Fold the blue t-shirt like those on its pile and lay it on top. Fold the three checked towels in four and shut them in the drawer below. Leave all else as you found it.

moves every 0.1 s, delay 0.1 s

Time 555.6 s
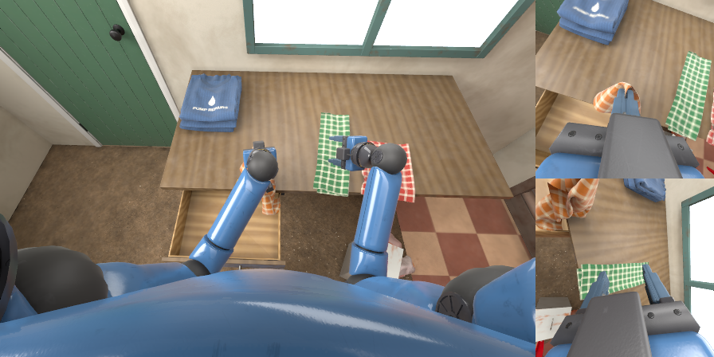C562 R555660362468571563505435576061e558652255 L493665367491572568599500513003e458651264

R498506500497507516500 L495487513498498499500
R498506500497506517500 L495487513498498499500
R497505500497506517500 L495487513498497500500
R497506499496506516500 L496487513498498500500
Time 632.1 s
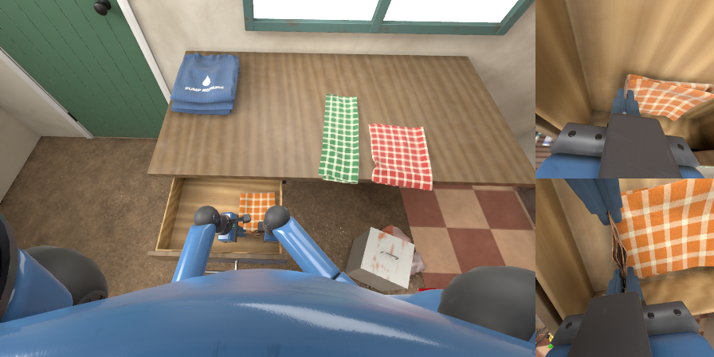C562 R502724310488599506504494600013e556653243 L478723310538592504503494600011e445651231

R500498498498500500500 L500499498498500500500
R500498498498500500512 L500498497498500500512
R500498497498500500500 L500498497498500500500
R500498496498500500518 L500498496498500500506
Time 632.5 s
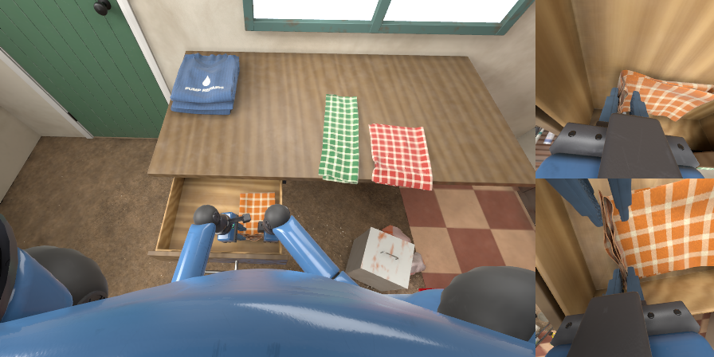C562 R502723309488599503504497600014e556653243 L478723309538593502503497600024e445651231

R500497495498500500500 L500497496498500500500
R499497495498500500505 L499497495498500500504
R499497496 L499497495
R500497496499500500500 L500497495499500500500
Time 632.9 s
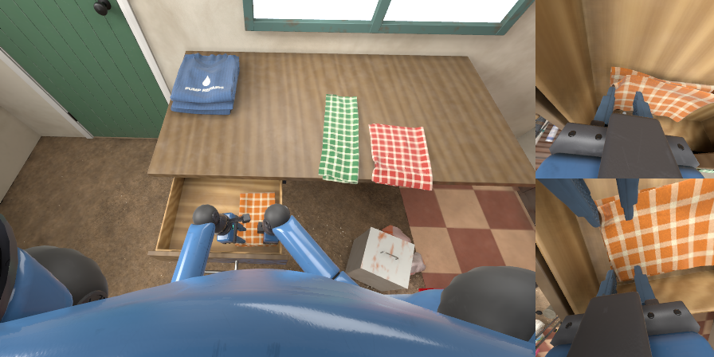C562 R501722307488599501504499600034e556653243 L478722307538593500503499600034e445651230

R500497495 L500497496
R500496495 L500496496
R500496496 L500495496
R500495496 L500495496
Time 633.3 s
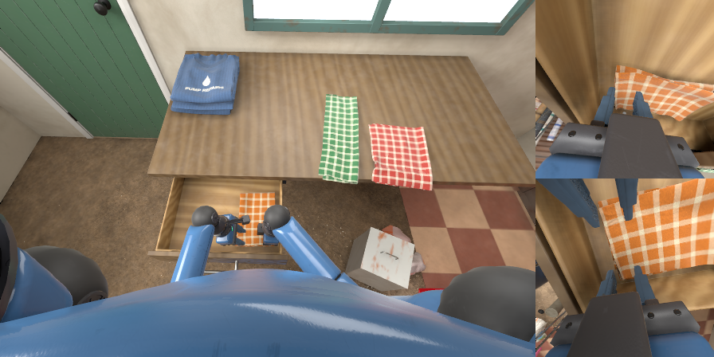C562 R501720305488599500504500600034e557653242 L478720305538593499503500600034e445650228

R500494496 L500494497
R500493497501500500500 L500493497501501500500
R500490498502500500500 L500491498
R500488499502500500503 L500488499502500500500
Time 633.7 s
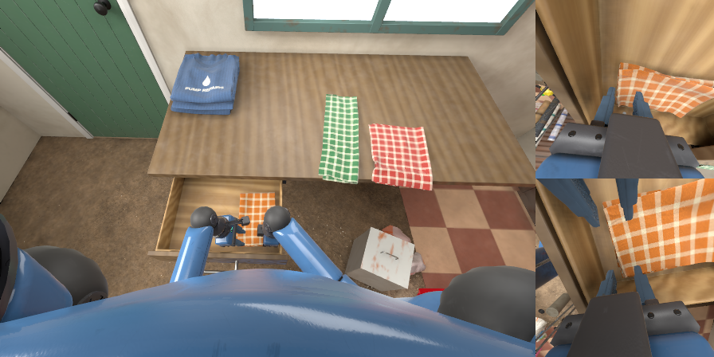C562 R501717303488599502504499600034e558653240 L478717304538593500504499600034e445650226

R500487500502500500500 L500487500503500500500
R500487501503500500500 L500486500503500500503
R500486503504500500500 L500485503503500500500
R500484505504500500500 L500484506504500500500
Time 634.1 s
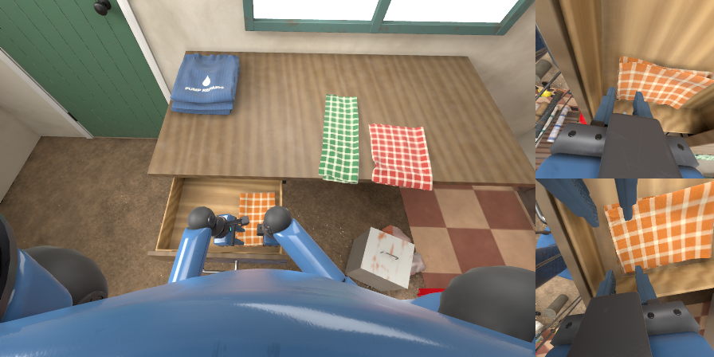C562 R501711304488599506504494600037e560653239 L478711305538593504504494600034e444649223

R500483508504500500500 L501483508504500500500
R500482509504500500500 L501482509504500500500
R500480511503500500500 L500481511504500500500
R501481512503500500500 L500481512503500500500
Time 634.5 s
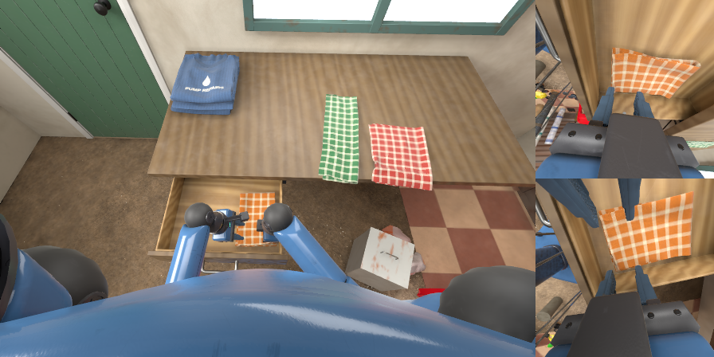C562 R501703308488599512504488599037e559653240 L478703308538592510504488599037e444649224

R501488508 L500488508
L500496502501500500500
hold
hold
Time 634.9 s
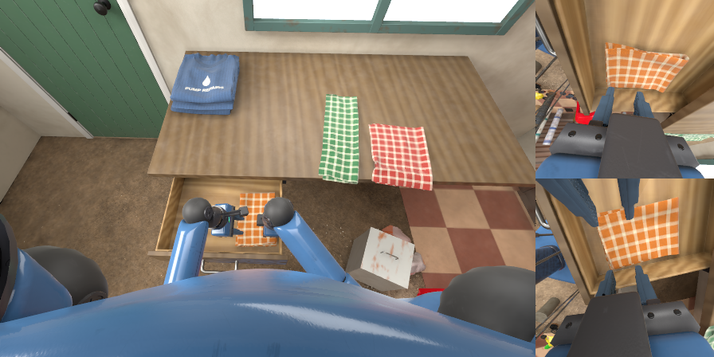C562 R502700310488598514504487599037e558653240 L478700310538592511504486599037e444649224

L500500500
B500496500
B500487500
B500477500
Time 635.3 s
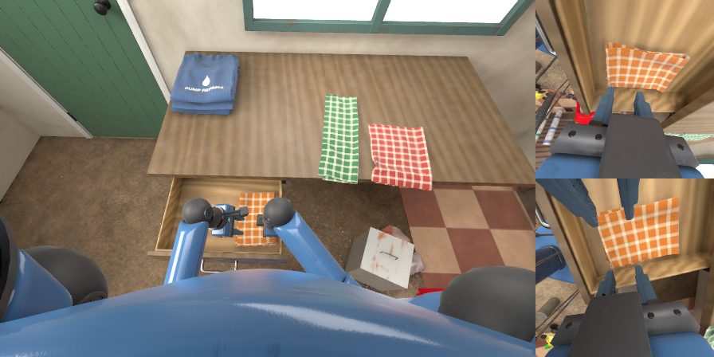C562 R503700310489598514504487599037e560653240 L479700310538592511504486599037e446649224

B500469500
B501461500
B501454500
B500449499
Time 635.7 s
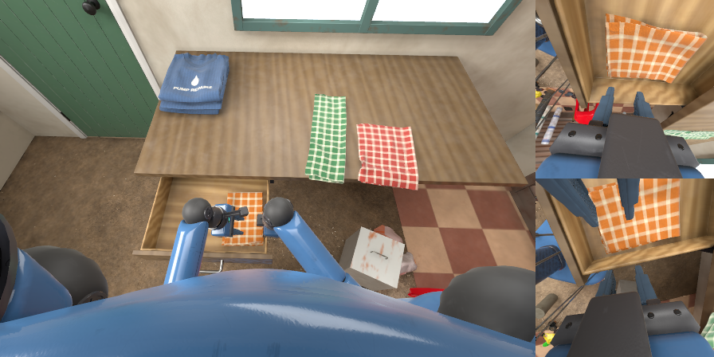C562 R502700310489598514504487599037e559653241 L478700311538592512504486599037e444649225

B500446499
B501443500
B501442500
B500443500
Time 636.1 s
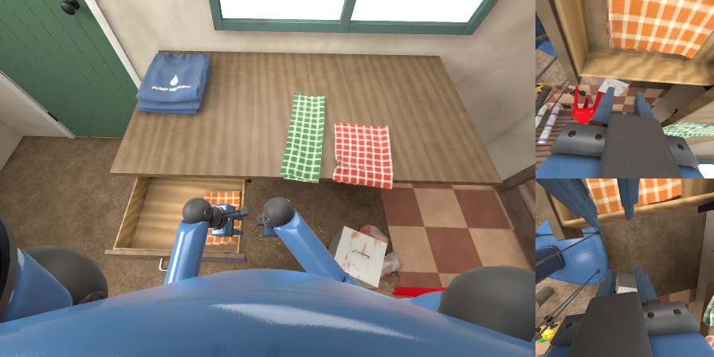C562 R502700310488598514504487599037e559653241 L478700310538592512504486599037e444649225

R500500500 B500446500
B500449500
B500454499
B501460499
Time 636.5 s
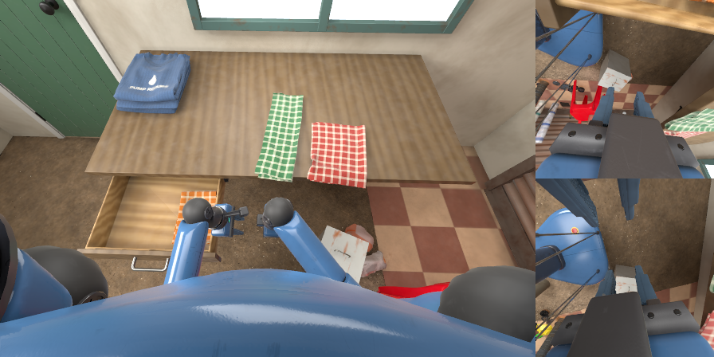C562 R501700310488598514504487599037e558653240 L478700310537592512504486599037e444649225

B501468500
B500476500
B500485500
B500493500
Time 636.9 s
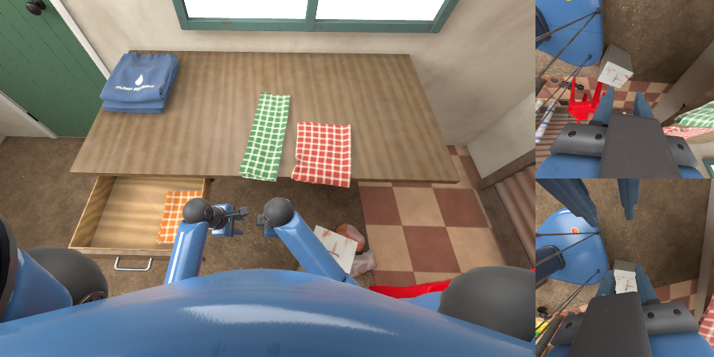C562 R501700310488598513504487599037e557653240 L477700310537592511504486599037e443649224

hold
hold
hold
hold
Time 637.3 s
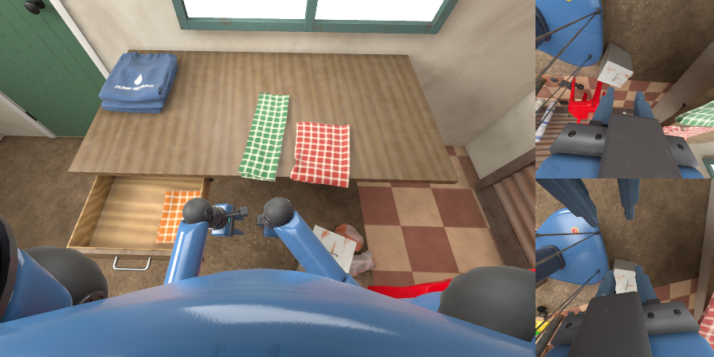C562 R502700310489598514504487599037e559653240 L478700310538592512504486599037e445649225

hold
R501498504504500500500 L500498504504500500500 B500500500
R500497509508500500500 L498496509507500500500
R500496511510501499500 L497496512509501499500
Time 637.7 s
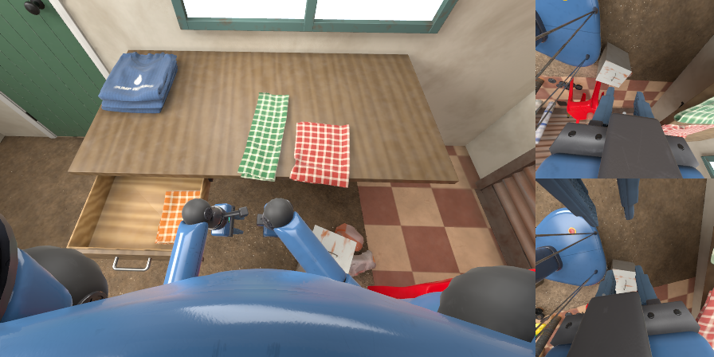C562 R502699312488597519504481598037e559653240 L477699312538591516504481598037e444649224

R500495512511501499503 L497496513511501499503
R501495514512500500500 L498495514513500499500
R501496516513501500500 L498495516514500500500
R501496516515501499500 L498495517515501500500
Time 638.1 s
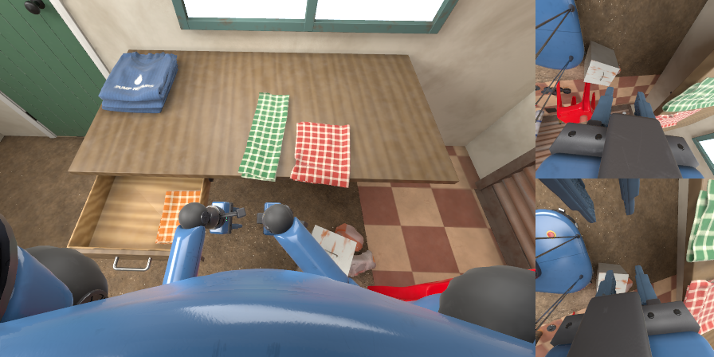C562 R502697318490593537505464593040e561652238 L477697319539586532505463593040e444648220

R501496516516501499500 L497495517515501499500
R501496518517501499500 L497495517516501499500
R501496518517501499500 L498495518517501499500
R502496518518501499500 L498496518518501499503
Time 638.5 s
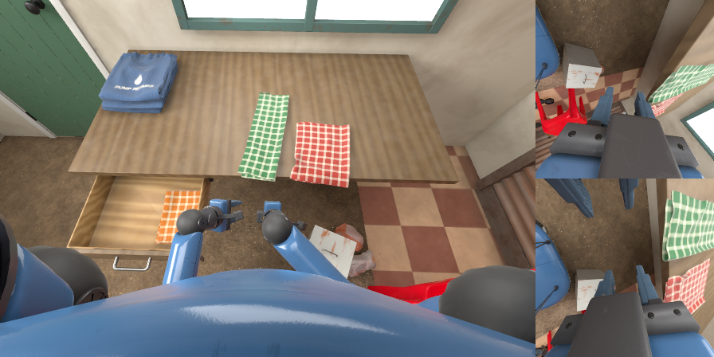C562 R503696326492581558505442581040e564652235 L476695327541575551506442581040e445647217

R502496517518501499503 L497496517518501499500
R501496517518501499500 L497497516517501498500
R501497516517501499500 L498497516516501498504
R501499515517501499500 L498498516516501499500
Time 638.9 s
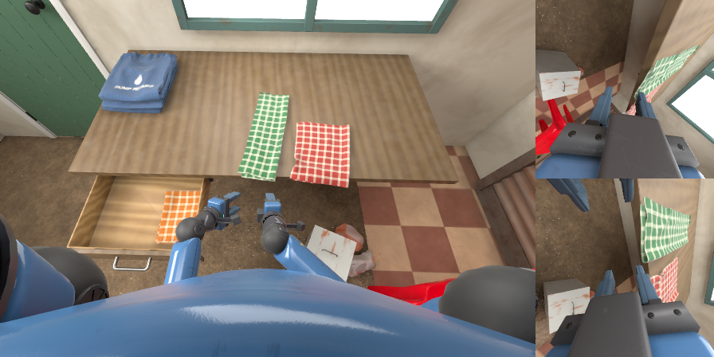C562 R503694333495562578505422563040e566652235 L475694334544559568505423563044e447646215

R501500515517501499500 L498499515516500499500
R501500514516500498500 L498500513515500498500
R501500513515500498500 L498500512514501499500
R501501511514501499500 L498500511513501499500
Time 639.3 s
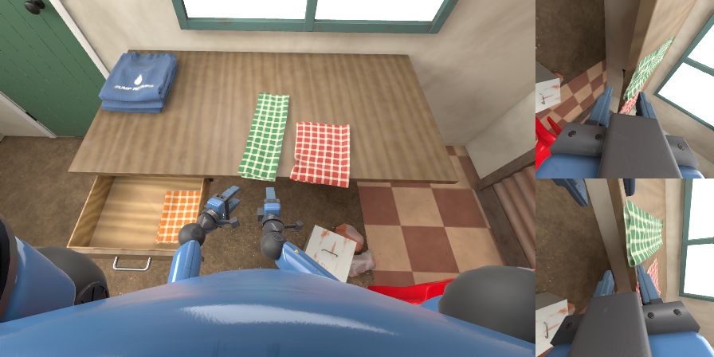C562 R504694340496542591504409542043e565652236 L474694340545541579504410544044e448647217

R501502510513501499500 L499501510513501499503
R501502509512501499500 L499501509512501499500
R501502508511501499500 L499501508510501499500
R500501507510501499500 L499501506509501499500
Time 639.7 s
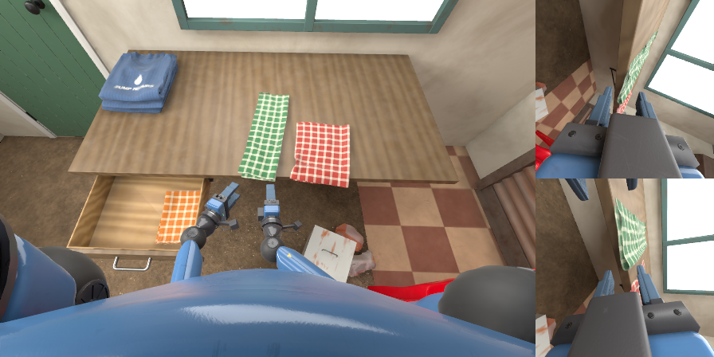C562 R504695343498525597503403525043e562652238 L473694344547526584503404528047e449648221

R500501506508500499500 L499500505508500500500
L500500503
R500500501501500500500 L501500501501500500500
hold
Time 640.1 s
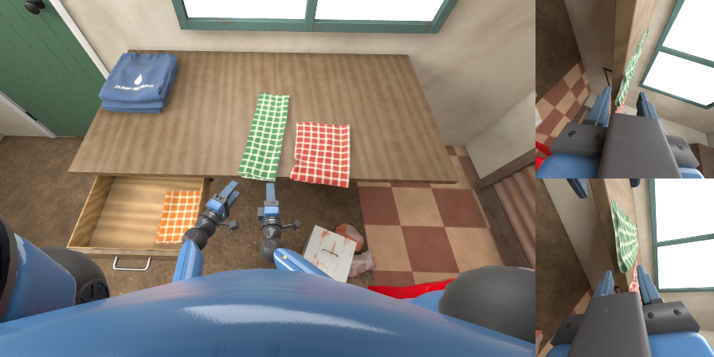C562 R504696345498517598502402517043e560653240 L473695346547520586502402521047e449649223

hold
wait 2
R500501503 L503501503
R500502507500500500497 L505502507500500500497
R499502510 L507503510
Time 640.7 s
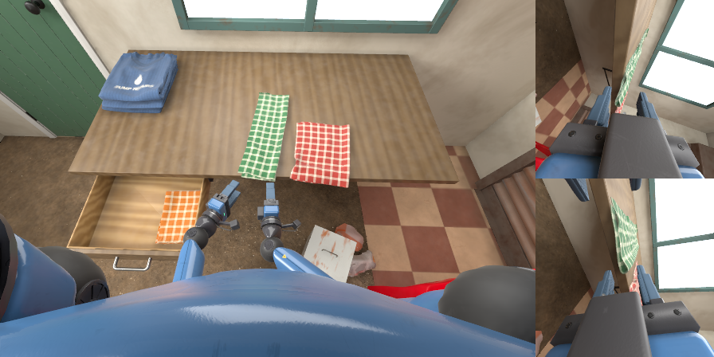C562 R504696347498517598502402517043e559653241 L474695347547519586502402521047e449649224

R499503511 L508504511
R500503511 L508503511
R500502512 L508503512
R500502512 L508503511
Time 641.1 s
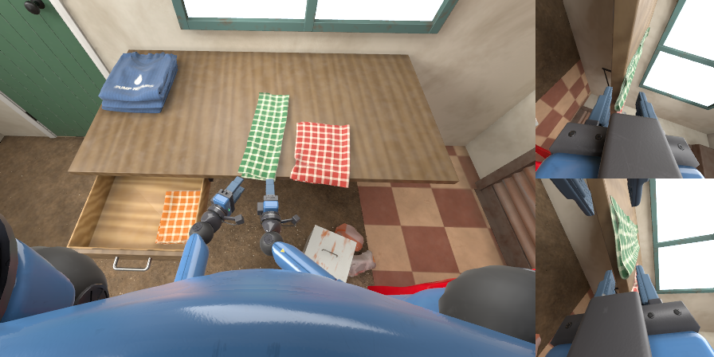C562 R504698352498517598502402517040e556653243 L478697352547520586502402521044e447651229

R499502511500500500497 L507502511500500500497
R500502510 L505502510
R500500510 L504501510
R500500508 L503501508
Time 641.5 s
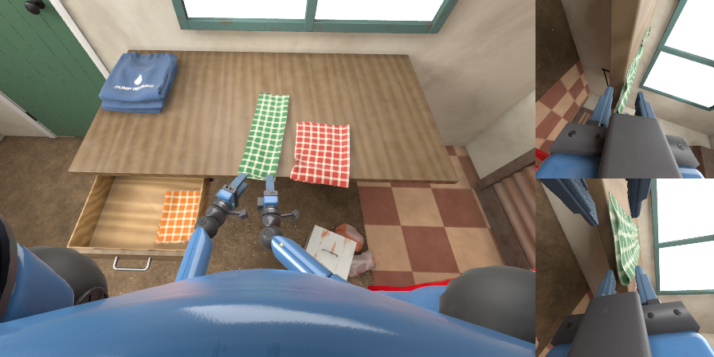C562 R504698356498517598502402517037e554653246 L480697357547520586502402521041e447652234

R500500507 L502500507
R500500505 L502500505
R500500504 L501500504
hold
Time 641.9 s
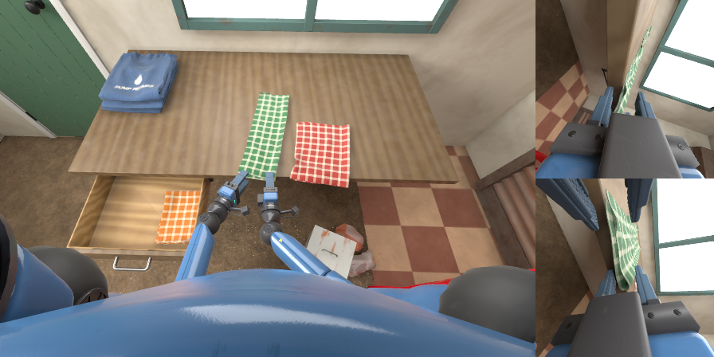C562 R504698359498517598502402517037e552653248 L481698359547520586502402521041e447652237

hold
L500500500
hold
R500499500500500500492
hold
R500499500
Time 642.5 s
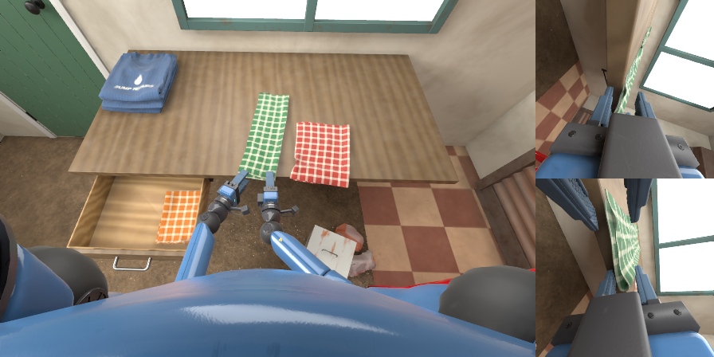C562 R504698359498517598502402517035e552653248 L481698359547520586502402521041e447652237

R500499499500500500487
R500499499
R500499499500500500492
R500500500
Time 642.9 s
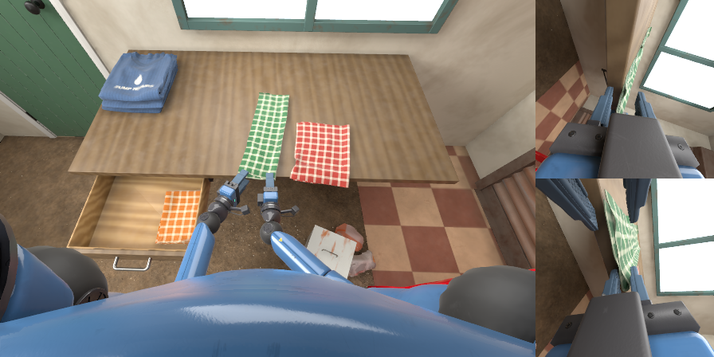C562 R504698359498517598502402517014e552653247 L481698359547520586502402521041e447652237

R500501500500500500493
R500501499500500500493
R500502499500500500495
R500502499
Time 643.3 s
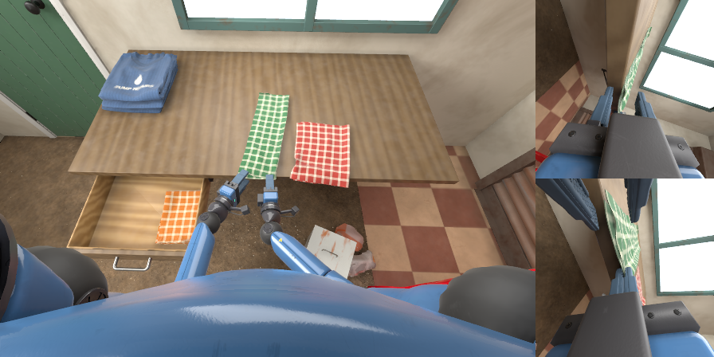C562 R504699359498517598502402518004e552653247 L481698359547520586502402521041e447652237

hold
R500501500
R500501500
hold
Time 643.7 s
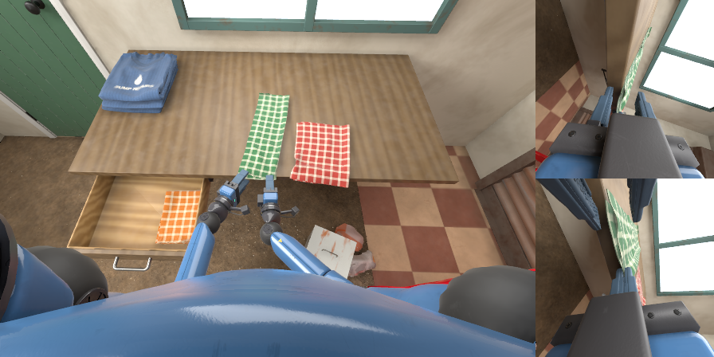C562 R504699359498517599502401517003e552653248 L481698359547520586502402521041e447652237

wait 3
R500500497
R500500495
R500500493
R499500492
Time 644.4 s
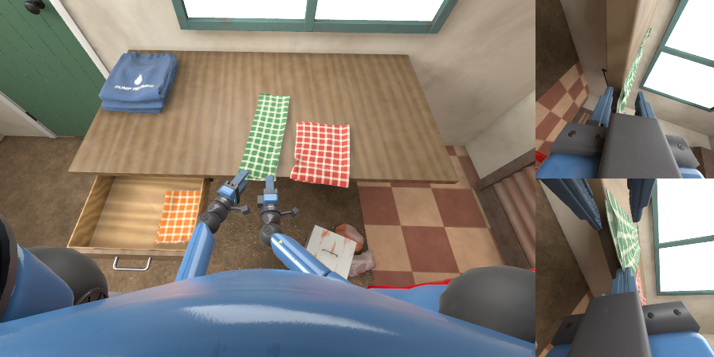C562 R504699357498517598502402517003e553653247 L481698359547520586502402521041e447652237

R499500491
R500500491
R500499493
R499499495
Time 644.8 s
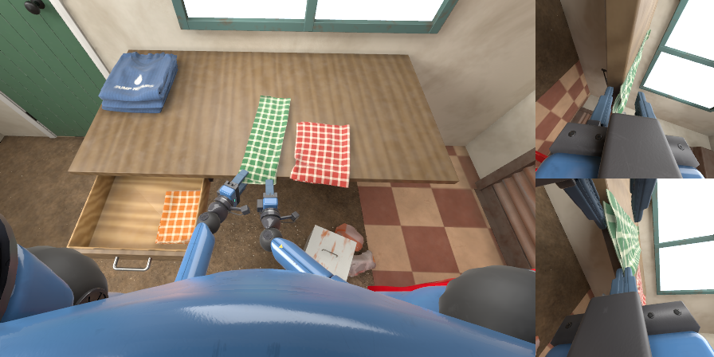C562 R503699353498517598502402518003e555653245 L481698359547520586502402521041e447652237

R499500497
hold
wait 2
L500499499500500500491
L500498499500500500483
